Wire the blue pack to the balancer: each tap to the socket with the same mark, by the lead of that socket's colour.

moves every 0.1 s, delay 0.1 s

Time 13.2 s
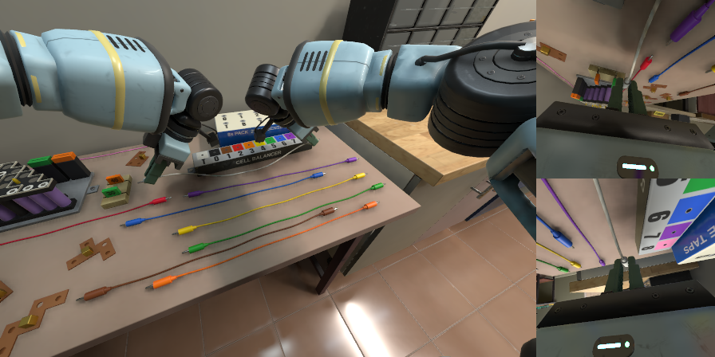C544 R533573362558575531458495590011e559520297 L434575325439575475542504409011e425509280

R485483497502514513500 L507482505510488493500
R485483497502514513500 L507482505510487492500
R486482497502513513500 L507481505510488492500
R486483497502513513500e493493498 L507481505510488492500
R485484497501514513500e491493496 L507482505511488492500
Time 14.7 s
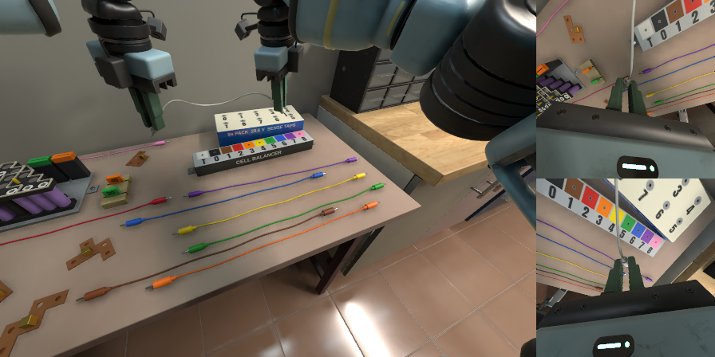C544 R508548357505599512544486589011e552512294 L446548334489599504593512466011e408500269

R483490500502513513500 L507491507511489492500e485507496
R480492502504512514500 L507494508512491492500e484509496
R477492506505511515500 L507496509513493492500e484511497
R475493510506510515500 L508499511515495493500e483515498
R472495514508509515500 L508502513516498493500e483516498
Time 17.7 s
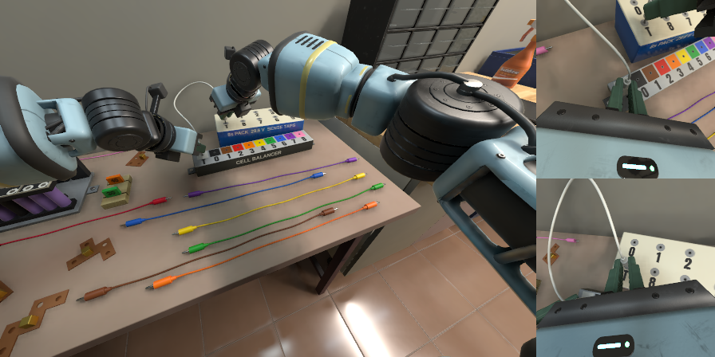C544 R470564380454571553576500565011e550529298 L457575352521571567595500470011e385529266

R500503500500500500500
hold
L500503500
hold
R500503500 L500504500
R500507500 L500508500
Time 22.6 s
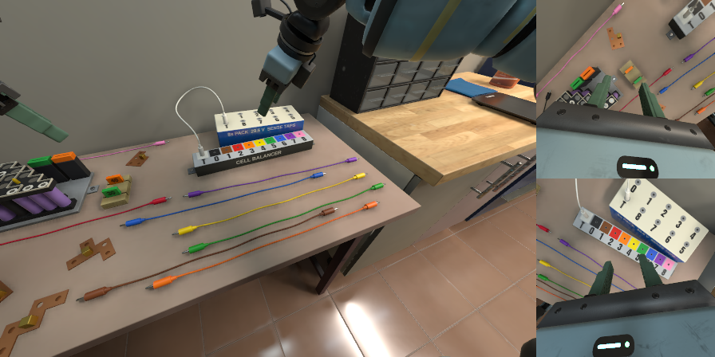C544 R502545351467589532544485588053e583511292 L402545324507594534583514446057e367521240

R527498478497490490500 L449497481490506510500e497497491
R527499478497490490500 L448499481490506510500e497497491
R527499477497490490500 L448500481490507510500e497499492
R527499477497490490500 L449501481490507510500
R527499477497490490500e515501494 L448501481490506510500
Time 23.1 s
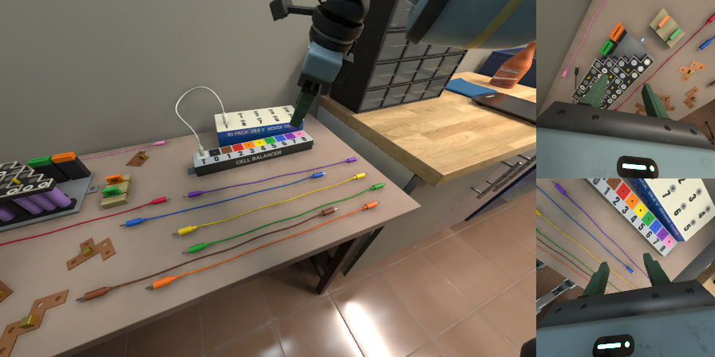C544 R517544338479595522524483596060e593509288 L374544313493598516573516433060e365521235

R527500478497490490500e515504495 L448501481490506509500
R527500478497489489500 L448500481489506510500
R527499478497490489500 L449500482490506510500
R527499477497490490500 L449500482490507510500
R527499477497490490500 L448500481490507510500e500497498
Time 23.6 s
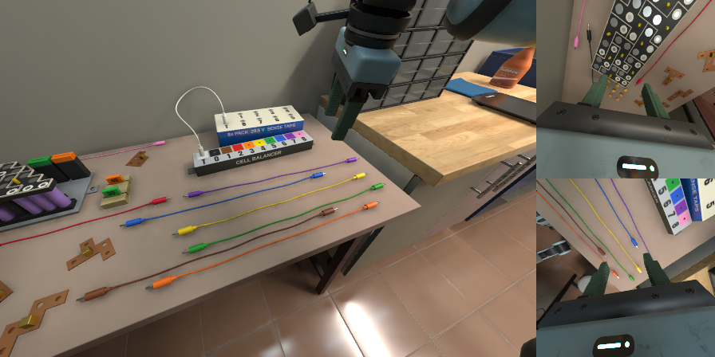C544 R533543326495599514501486599060e601509284 L345544303478597499561513422060e364521233

R528499477498490490500 L448500481490506510500e500496500
R527498477497490490500 L448499482490506510500e501498501
R527497478497489489500 L448497482490507511500e501498502
R527497478497490489500 L449495483490507511500e502498504
R525496479497491491500 L452493484491507510500e502497507
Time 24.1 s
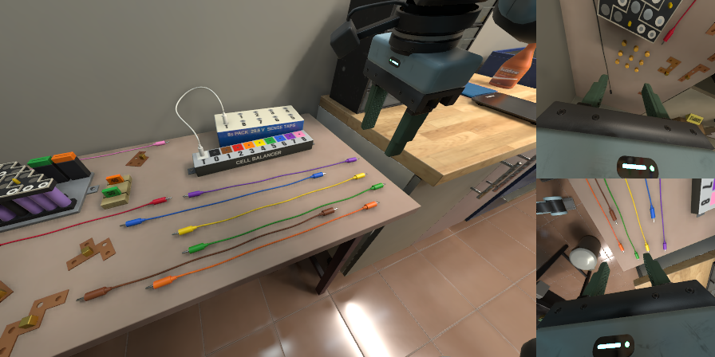C544 R548543313511599511479492597060e610508278 L317543292460590485549507413060e364520232

R523496481498491492500 L456493485492506509500e503497506
R517497486498493493500 L466494489494504507500
R511497491498496495500 L477495494496503505500
R505499496 L489498498497502504500
R502500499 L497499500499501502500
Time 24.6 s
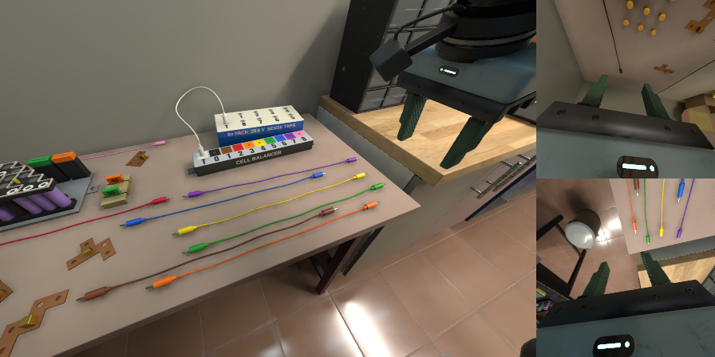C544 R558541304524597509465500594060e615508274 L296540285448582477540500408060e366519236

hold
hold
R499500500
hold
L500501501
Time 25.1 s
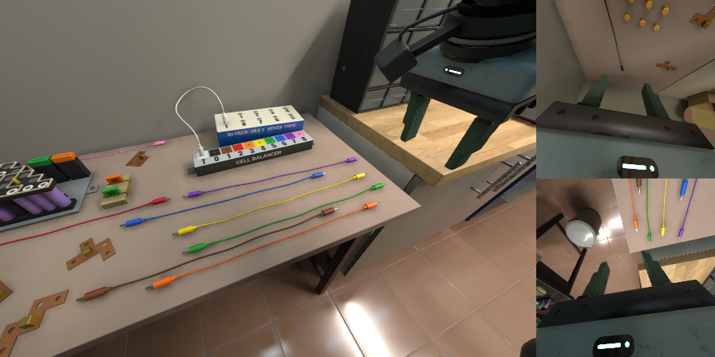C544 R559541304524597509465500594060e615508274 L296540284446581477539500408060e366519236

L500502501
hold
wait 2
B499501500
B498505500
B497511500
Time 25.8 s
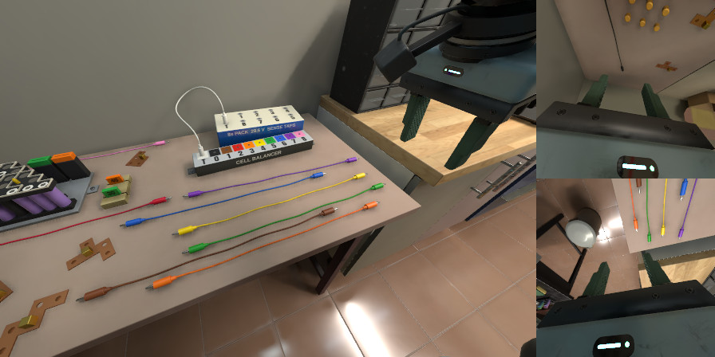C544 R559541304524597509465500594060e615508273 L296540285446581477539500408060e366519236

B495517500
B494521500
B492525500
B491529500
B490532500
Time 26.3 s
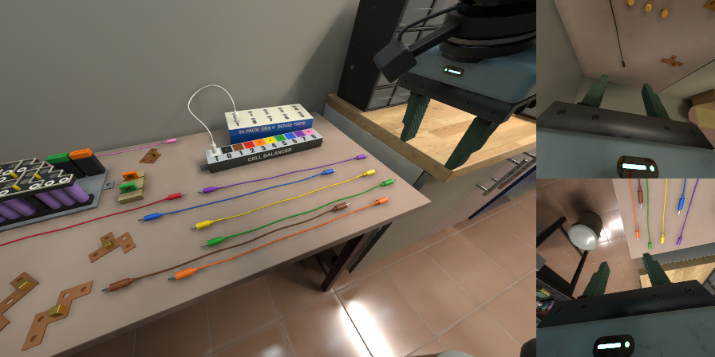C544 R559541304524597509465500594060e615508273 L296540285446581477539500408060e366519236

B490535500
B489536500
B489535500
B490534500
B490533499
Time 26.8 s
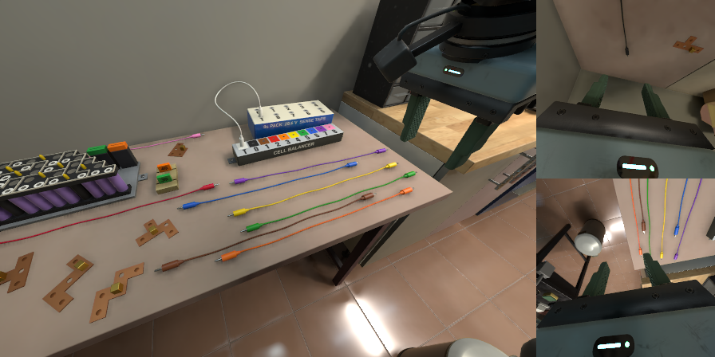C544 R559541304524597509465500594060e615508274 L296540285446581477539500408060e366519236

B490532499
B491529500
B493525500
B494520500
B495516500
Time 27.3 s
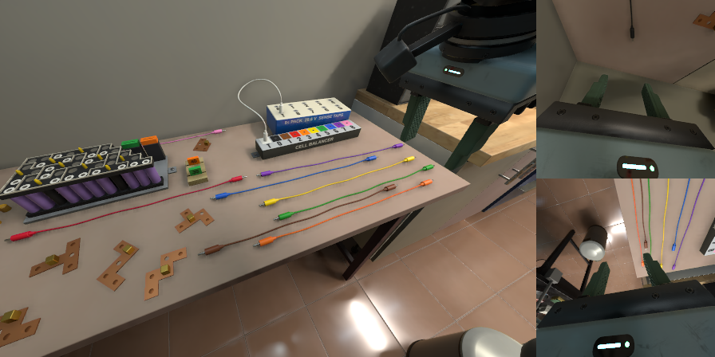C544 R559541304524597509465500594060e615508274 L296540285446581477539500408060e366519236

B497511500
B498505500
hold
hold
hold
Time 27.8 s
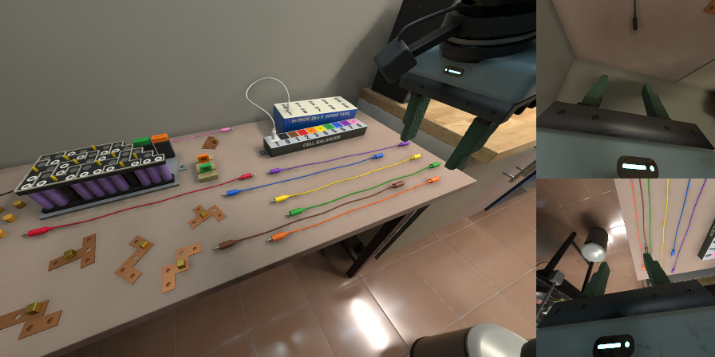C544 R559541304524597509465500594060e615508274 L296540285446581477539500408060e366519236

hold
hold
hold
L500502500
R500503500 L500511500
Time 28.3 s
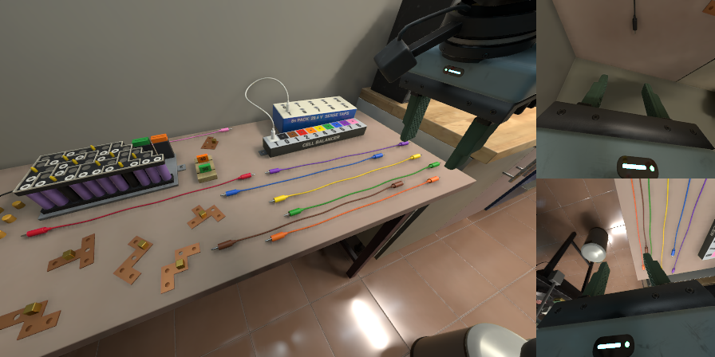C544 R559541304524597509465500594060e615508274 L296540285446581477539500408060e366519236

R500507500 L500523500
R500510501 L500536500
R501511501 L500544501
R501509500 L500547501
R501506500 L500544501
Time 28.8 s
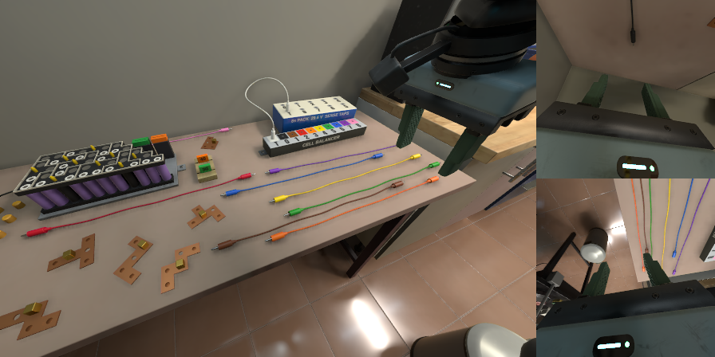C544 R559545304524597509465500594060e616509274 L296555285446581477539500408060e362526231

R500503500 L500534500
R500502500 L500523500
R500502500 L501512500
R500502500 L501505500500500500500
hold
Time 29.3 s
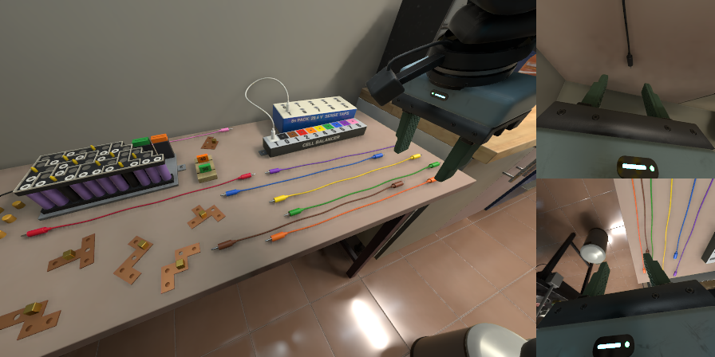C544 R559547304524597509465500594060e616511274 L296571285446581477539500408060e360532229

hold
L500500500
hold
L499501500500500501460
L497506498499499503500e500499500
L494513496497497505500
L492519496496496508500
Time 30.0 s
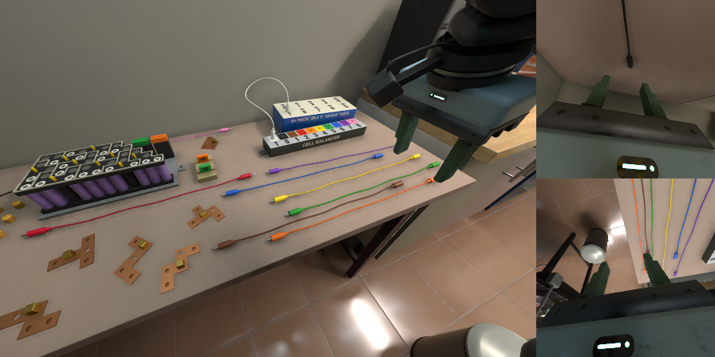C544 R559547304524597509465500594060e616511274 L295573285445580476540500408046e360532229

L491524495496495509500
L493525496497497506500
L496523498498498503500
L499517499
L500511500
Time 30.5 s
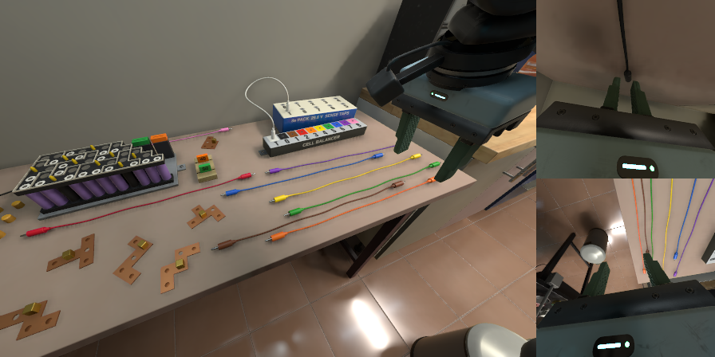C544 R559547304524597509465500594060e616511274 L292585282437571467546500411020e361537232

L500505500
L500504500
hold
L500504500500500500480
hold
hold
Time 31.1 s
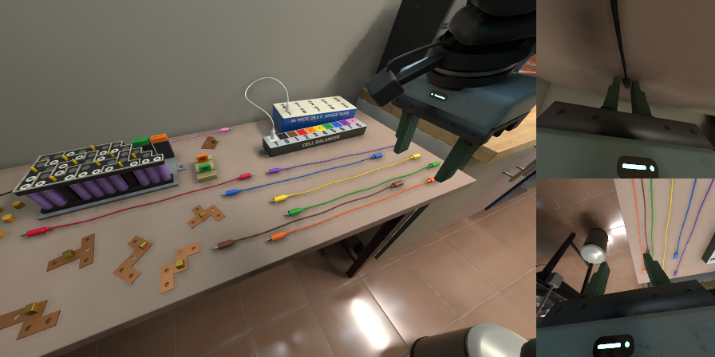C544 R559547304524597509465500594060e616511274 L291587282437570467546500411017e361537232

R499500501
hold
hold
L499492501
L499479501
L500465500
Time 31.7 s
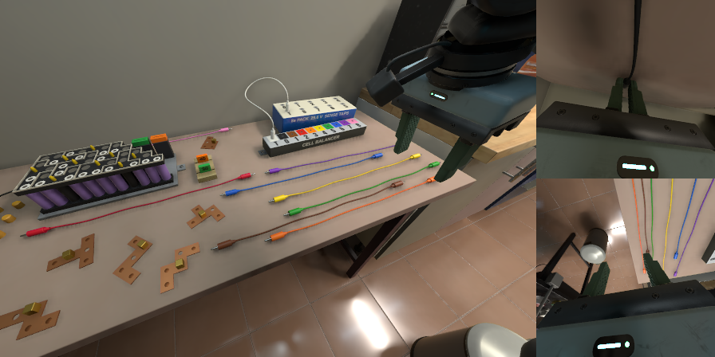C544 R559547304524597509465500594060e616511274 L292586282437570467546500411011e361537232

L501457500500501501500e501485495
L501453501500505504500e499484489
L502453502500508507500e496491485
L503458503499510511500e495501480
L504462504500512513500e494505478
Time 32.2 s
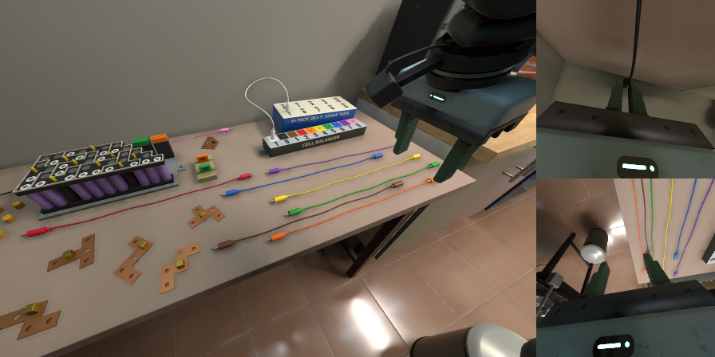C544 R559547304524597509465500594060e616511274 L292563283431567472540502408011e360531227

L504466504500513513500e494508479
L504468504499514513500e495508480
L505469505499514514500e495509482
L505469505500513513500
L504469504500513513500
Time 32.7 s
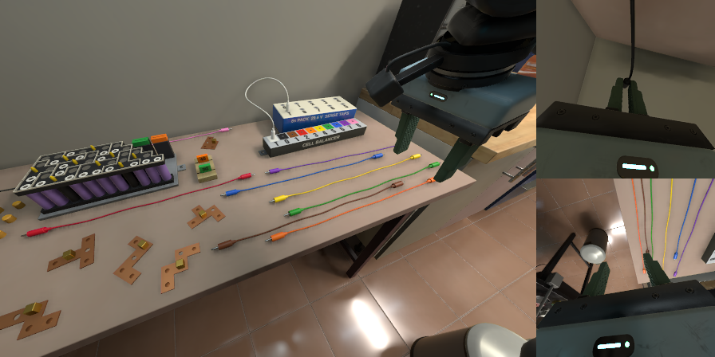C544 R559547304524597509465500594060e616511274 L295544286412547492514509401011e357535216

L504468504500514514500
L505469504499513513500
L505469505499513513500
L505468505500514513500
L505468504500513513500
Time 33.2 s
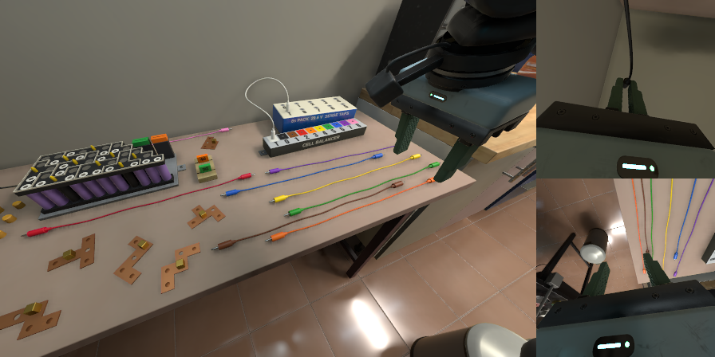C544 R559547304524597509465500594060e616511274 L298527288404525515486508401011e356538207

L505466504500513513500
L505463504500513512500
L504460503500510510500
L502459502500507507500
L501461502500504504500
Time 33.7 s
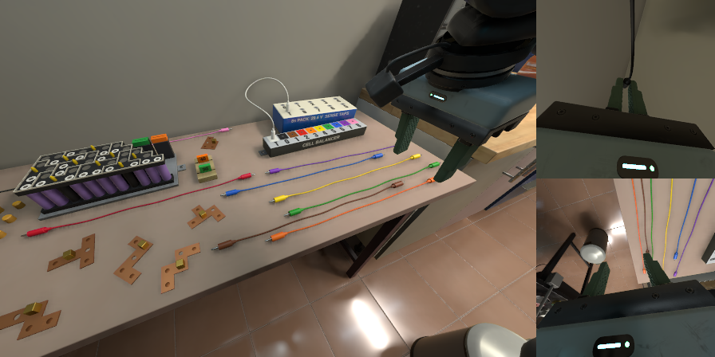C544 R559547304524597509465500594060e616511274 L300507291407503538462502407011e356540201

L501464501500502502500
L501465500
L500468499
L500472500e500493516
L500479500
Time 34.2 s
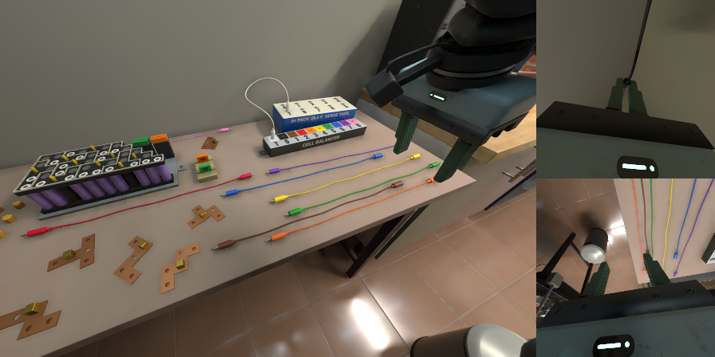C544 R559547304524597509465500594060e616511274 L301487291409500542458500409011e356535207

L500490501
hold
hold
L500500500
hold
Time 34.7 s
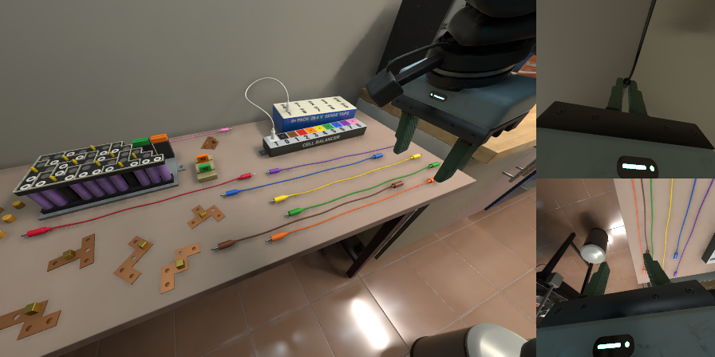C544 R559547304524597509465500594060e616511274 L301481291409500541459500409011e357533211

L500499500
L500496500
L500493500
L500488500
L501484499
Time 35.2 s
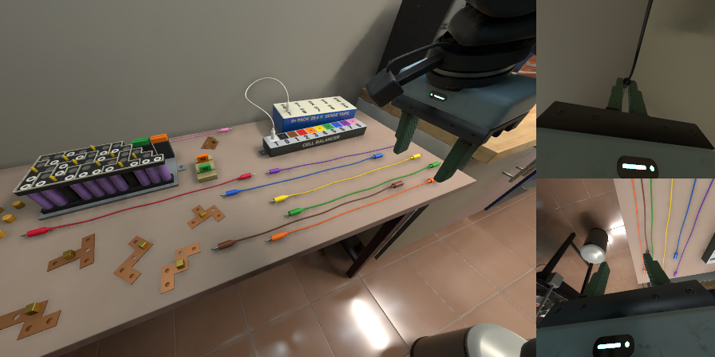C544 R559547304524597509465500594060e616511274 L301480291409500541459500409011e357532212

L503482500500501500500
L505481500500502500500
L509479500500503500500e503494511
L512480499500504500500
L517480500500506501500
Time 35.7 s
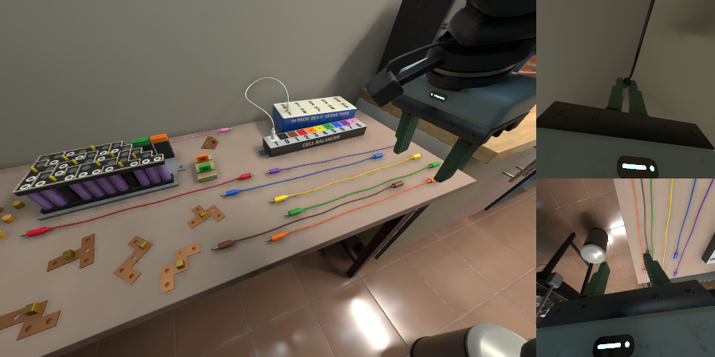C544 R559547304524597509465500594060e616511274 L303469291410500544456500410011e358528217

L521480500500507501500
L526480500500509500500
L530481500500511500500e502494507
L533484500500512500500
L537489501500514500500
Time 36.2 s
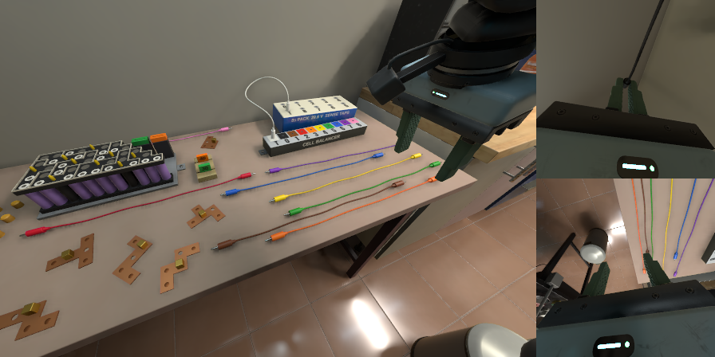C544 R559546304524597509465500594060e616510274 L316458291418500557443500418011e359525220

L542493500500515500500
L547497501500516500500
L550500503500517500500
L551502504500518500500
L551503505500518500500
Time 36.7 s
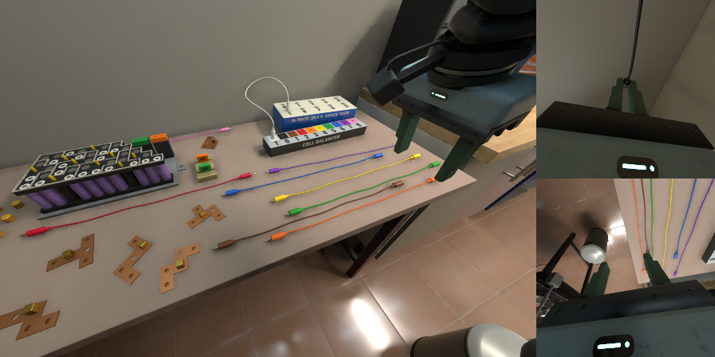C544 R559546304524597509465500594060e616510274 L340455291438499578422500438011e359525219

L552503507499518500500
L552503509499517500500e500498500
L552503510500516500500
L552504511500516500500
L552504514500516500500
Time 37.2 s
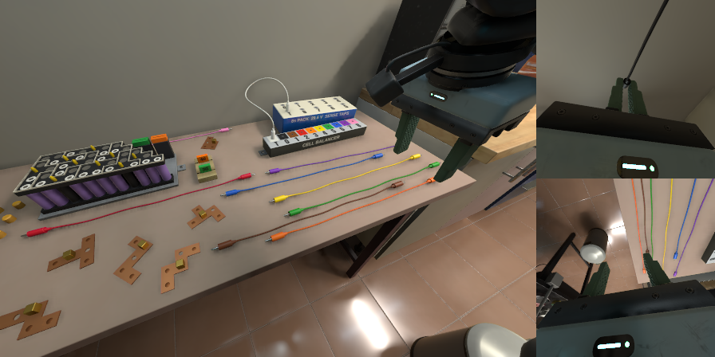C544 R559547304524597509465500594060e616511274 L369457295466500594406500466011e359525219

L552504515500516500500
L551504516500515500500
L551504517500515501500
L551504518500514501500e507493517
L551504520500514500500
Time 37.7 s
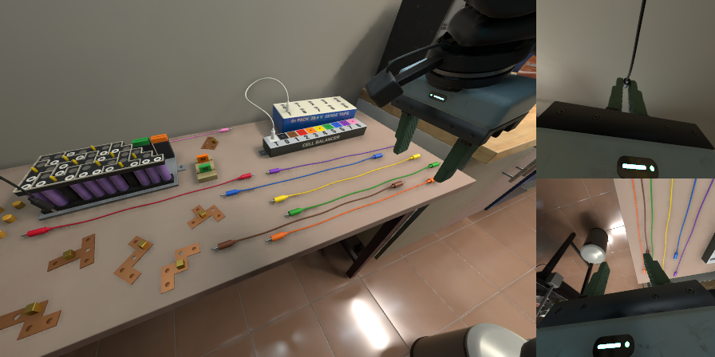C544 R559547304524597509465500594060e616511274 L397459303495500600400500495011e362523228

L550504519500514500500
L547507519500514500500
L545510517500513500500
L541513515500511500500
L537515514500510500500
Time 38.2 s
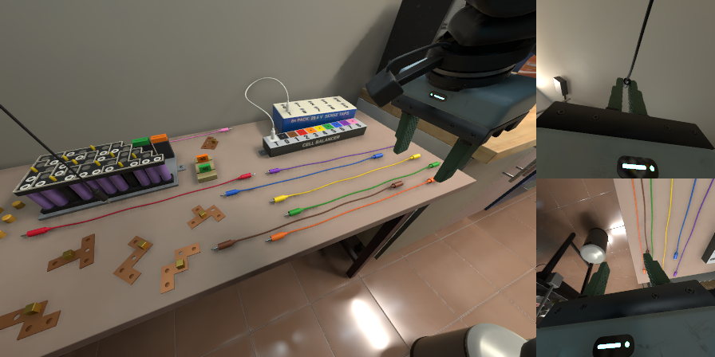C544 R559547304524597509465500594060e616511274 L424463313520500598402500520011e367521239

L532516513500509500500
L528516511500508500500
L525515509501507500500e503506508
L521514508501506500500e503504506
L515514506500505500500
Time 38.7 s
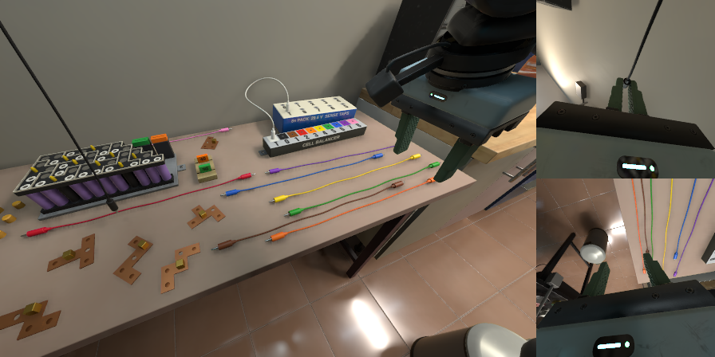C544 R559547304524597509465500594060e616511274 L442471320536500593407500536011e370524247

L511514504500503500500
L508514503500502500500
L505513502
L501511501
L500508500
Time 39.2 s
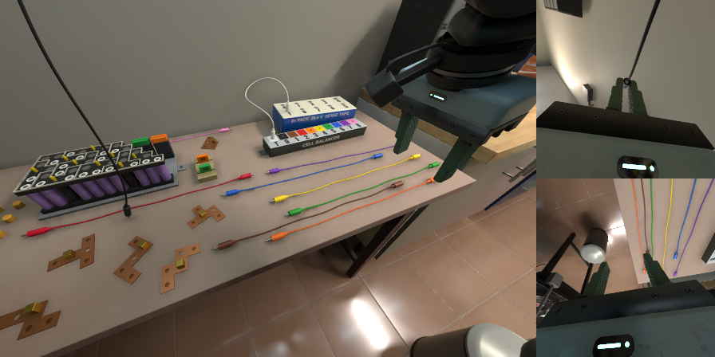C544 R559547304524597509465500594060e616511274 L448479322541500591409500541011e370528248

L500504500
hold
hold
hold
L498501499499500500500
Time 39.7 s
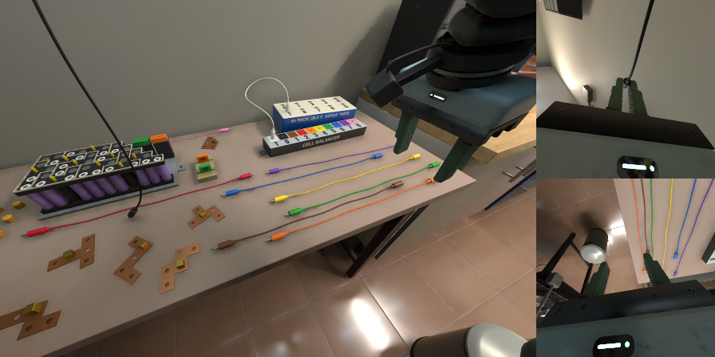C544 R559547304524597509465500594060e616511274 L448481322541500591409500541011e369529248

L490505495497497500500
L480511489494494501500
L471516484492492502500
L465520481490491502500
L463521480489490502500
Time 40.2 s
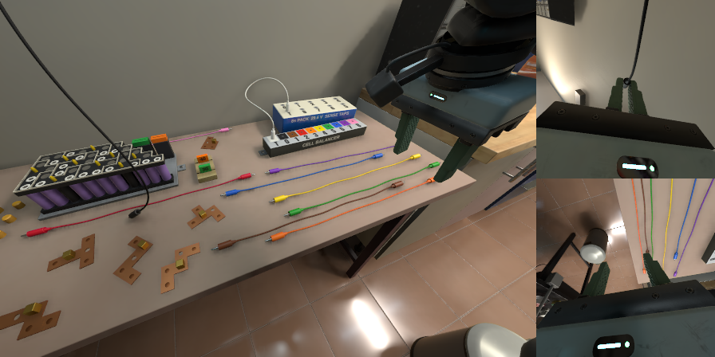C544 R559547304524597509465500594060e616511274 L440486318534508594406501534011e366529241

L463521480489489502500
L462521480489489502500
L462522480489489501500
L462522480489489501500
L463522481489489501500
